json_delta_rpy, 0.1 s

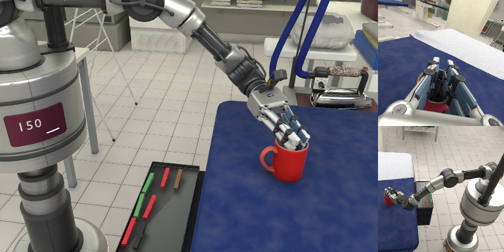R 613 466 1011, 93 -19 -31, -20 -98 0, 15. Camera 1045 -168 1471, -69 51 -51, 59 81 1

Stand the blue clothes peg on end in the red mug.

{"arm": {"position": {"x": -1.4, "y": 0.1, "z": 10.3}}}
